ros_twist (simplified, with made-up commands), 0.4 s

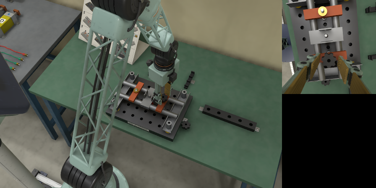R 510 -240 149, 0 0 -100, 82 -57 0, 57. Base. Camera -335 -282 1368, 57 10 -82, 12 -99 -4

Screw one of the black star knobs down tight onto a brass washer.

twist: {linear: {x: -0.001, y: 0.000, z: 0.000}, angular: {x: 0.02, y: 0.00, z: 1.55}}
gripper: {position: 0.057}
cmd_vel: {linear: {x: 0.000, y: 0.000}, angular: {z: 0.000}}
